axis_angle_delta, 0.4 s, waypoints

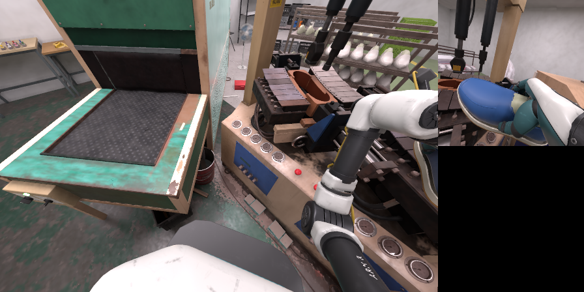R 429 -421 1285, 32 -52 -79, -24 -85 46, 63, tips 16 8 124, 20 88 126, 3 84 125, -13 83 122, -27 89 109. Base. Head 19 50. Camera 66 19 1547, 61 22 -77, 33 -94 0

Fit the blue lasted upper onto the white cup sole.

position: -0.1 0.1 0.3; rotation: -0.99 -0.13 0.10 0.2; gripper: 4.9; thumb: 0.5 4.9 -1.4; index: -0.1 -2.6 -0.3; middle: 0.1 -1.4 -0.3; ring: 0.0 -0.6 -0.1; little: -0.1 -0.1 0.0
base: 8.9 -0.9 8.9
